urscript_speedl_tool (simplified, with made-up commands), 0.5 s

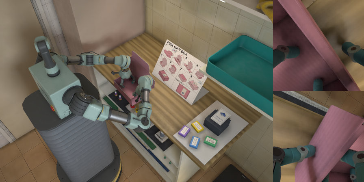R -39 1353 1108, -18 95 25, -54 -31 78, 18, tips 0 -14 141, 9 16 141, -8 16 141. L -146 1372 1278, -3 100 8, -52 -8 85, 78, tips 0 50 147, 34 -23 145, -43 -25 146. Base. Camera 2191, -4 76 65, 100 5 0

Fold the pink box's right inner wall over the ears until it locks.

right: speedl(in_tool([-0.002, 0.005, 0.011, 0.45, -0.01, 0.00]), a=5)
right: rq_move(252)
right: set_thumb([0.000, 0.000, 0.000])
right: set_index([-0.002, -0.003, -0.001])
right: set_middle([0.002, -0.003, -0.001])
left: speedl(in_tool([0.000, -0.001, 0.000, 0.00, 0.00, 0.00]), a=5)
left: rq_move(98)
left: set_thumb([0.000, 0.000, 0.000])
left: set_index([0.018, -0.005, 0.000])
left: set_middle([0.000, 0.000, 0.000])
set_base([0.000, 0.000, 0.000])
